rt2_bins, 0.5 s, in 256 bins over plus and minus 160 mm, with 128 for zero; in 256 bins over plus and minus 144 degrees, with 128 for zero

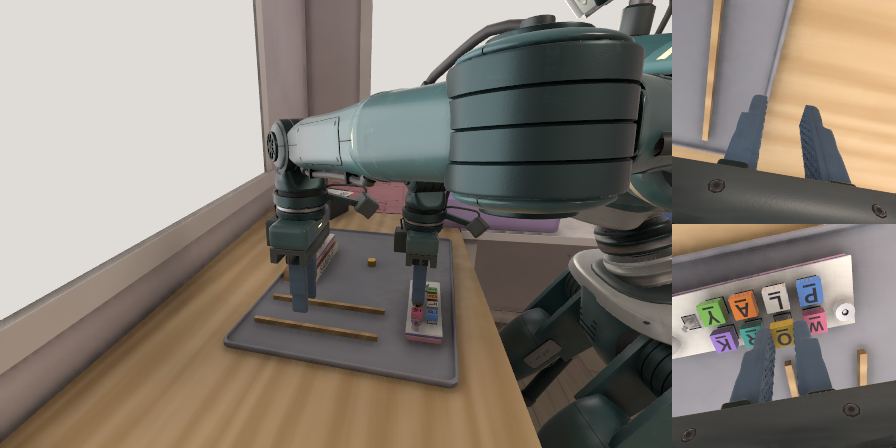R 302 44 64, 0 0 -100, 11 99 0, 17. L 474 177 122, 0 0 -100, 12 99 0, 28. Base. Camera 376 629 390, 11 -94 -33, -99 -12 0

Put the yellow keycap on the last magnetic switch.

0 128 128 124 128 128 128 255 128 128 128 128 128 128 191 128 128 128
